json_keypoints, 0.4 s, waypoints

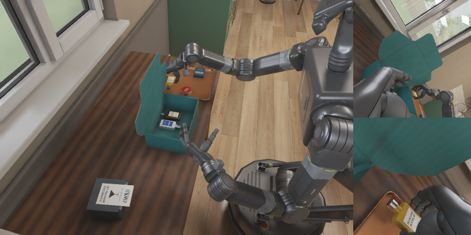R 685 -226 783, 7 -20 -98, 99 13 5, 39, tips 16 18 124, 21 72 125, 4 71 125, -13 71 121, -27 68 110. L 459 173 907, 1 -99 13, -100 0 3, 96, tips 15 12 123, 21 -106 124, 4 -106 125, -13 -107 122, -28 -104 102. Base. Camera 387 760 1590, 18 -66 -73, -97 -25 -2
{"right": {"points": [676.3, -202.2, 900.1, 656.0, -230.1, 781.4, 714.6, -222.3, 784.3], "thumb": [15.8, 17.5, 124.3], "index": [21.0, 72.1, 125.1], "middle": [3.6, 71.5, 125.3], "ring": [-12.7, 71.2, 121.2], "little": [-27.4, 67.6, 109.6]}, "left": {"points": [458.5, 291.9, 890.9, 401.3, 172.8, 908.6, 517.2, 173.1, 904.8], "thumb": [15.0, 12.0, 123.1], "index": [21.1, -105.6, 124.2], "middle": [4.0, -106.2, 125.3], "ring": [-12.6, -106.9, 121.5], "little": [-28.1, -104.4, 102.2]}, "base": [0.0, 0.0, 0.000]}

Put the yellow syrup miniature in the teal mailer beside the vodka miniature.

{"right": {"points": [672.6, -194.1, 923.9, 659.3, -221.0, 805.6, 703.4, -215.1, 807.7], "thumb": [15.5, 32.2, 121.5], "index": [20.9, 63.5, 123.3], "middle": [3.8, 66.1, 124.1], "ring": [-12.6, 69.7, 120.8], "little": [-27.3, 66.9, 109.6]}, "left": {"points": [458.3, 292.1, 890.7, 401.2, 173.0, 908.4, 517.1, 173.3, 904.7]}, "base": [0.0, 0.1, 0.000]}
